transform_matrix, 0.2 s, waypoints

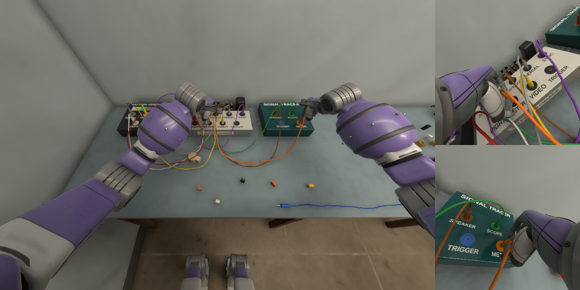R 604 -369 875, 5 -2 -100, 94 -33 5, 9, tips 17 30 106, 18 64 108, 6 44 74, -10 40 66. L 602 41 874, 5 -1 -100, -98 17 -5, 9, tips 18 -30 107, 18 -64 108, 7 -44 74, -10 -40 66. Base. Head 0 55. Camera 150 0 1324, 57 0 -82, 0 -100 0
right matrix: 0.329 0.943 0.049 0.604 0.944 -0.329 -0.022 -0.369 -0.005 0.054 -0.999 0.875; gripper: 0.009; thumb: 0.017 0.030 0.106; index: 0.018 0.064 0.108; middle: 0.006 0.044 0.074; ring: -0.010 0.040 0.066
left matrix: -0.174 -0.984 0.050 0.602 -0.985 0.173 -0.010 0.041 0.001 -0.051 -0.999 0.874; gripper: 0.009; thumb: 0.018 -0.030 0.107; index: 0.018 -0.064 0.108; middle: 0.007 -0.044 0.074; ring: -0.010 -0.040 0.066
base: 0.000 0.000 0.000
head: 0.001 0.960

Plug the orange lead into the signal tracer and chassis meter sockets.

right matrix: 0.329 0.943 0.050 0.604 0.944 -0.328 -0.016 -0.373 0.002 0.052 -0.999 0.876; gripper: 0.002; thumb: 0.017 0.034 0.106; index: 0.019 0.060 0.108; middle: 0.006 0.043 0.074; ring: -0.010 0.041 0.065
left matrix: -0.174 -0.983 0.053 0.602 -0.985 0.173 -0.011 0.041 0.002 -0.054 -0.999 0.873; gripper: 0.002; thumb: 0.018 -0.034 0.107; index: 0.018 -0.059 0.108; ring: -0.010 -0.041 0.065
base: 0.000 -0.001 0.000
head: 0.005 0.950
